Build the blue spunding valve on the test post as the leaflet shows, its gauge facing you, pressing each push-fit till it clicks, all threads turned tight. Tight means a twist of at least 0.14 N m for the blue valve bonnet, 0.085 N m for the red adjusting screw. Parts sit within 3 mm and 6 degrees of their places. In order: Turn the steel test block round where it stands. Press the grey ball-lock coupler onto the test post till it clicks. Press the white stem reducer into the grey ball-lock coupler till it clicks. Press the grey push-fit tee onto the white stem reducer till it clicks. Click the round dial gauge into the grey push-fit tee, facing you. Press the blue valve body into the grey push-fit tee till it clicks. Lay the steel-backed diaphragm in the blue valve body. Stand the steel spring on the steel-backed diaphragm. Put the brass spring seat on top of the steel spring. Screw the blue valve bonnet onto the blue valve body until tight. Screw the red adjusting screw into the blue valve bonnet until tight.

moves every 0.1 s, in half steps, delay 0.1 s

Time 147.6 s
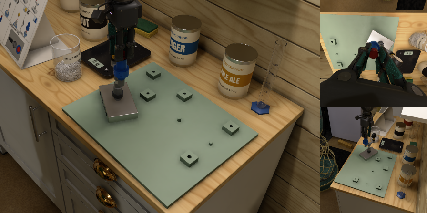C542 R483644461500600500473500596023e434541361

R497502501498618499500
R499504502500616500500
R499504502500616500500e430474566
R499504502498618499500
R499504502498618499500e429484574
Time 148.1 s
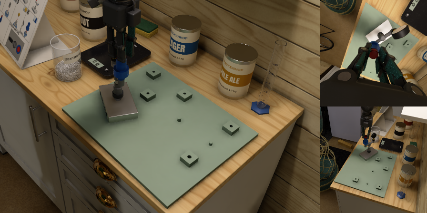C542 R483644461500600500574500568023e415533378

R499504502498618499500
R499506502500612500500
R499504502500592500500e446502562
R499504502498566499500
R499506502500536500500
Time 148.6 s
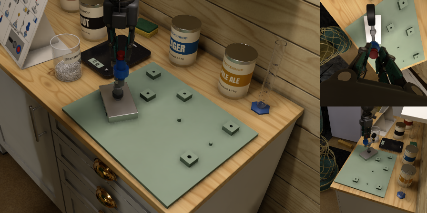C542 R483644461500600500599500483023e399532395

hold
hold
hold
hold
R499506502500498500514
hold
